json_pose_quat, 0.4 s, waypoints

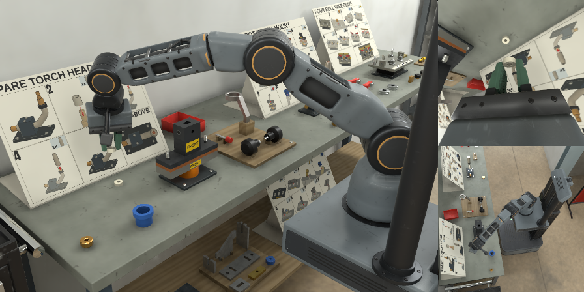R 581 347 139, 26 -10 -96, 46 89 2, 21. Base. Camera -273 878 616, 61 -65 -45, -73 -69 1
{"arm": {"position": [0.581, 0.347, 0.139], "rotation": [0.138, 0.235, 0.962, -0.021], "gripper": 0.021}, "base": [0.000, 0.000, 0.000]}

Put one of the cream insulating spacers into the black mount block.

{"arm": {"position": [0.538, 0.283, 0.152], "rotation": [0.128, 0.506, 0.848, -0.095], "gripper": 0.000}}
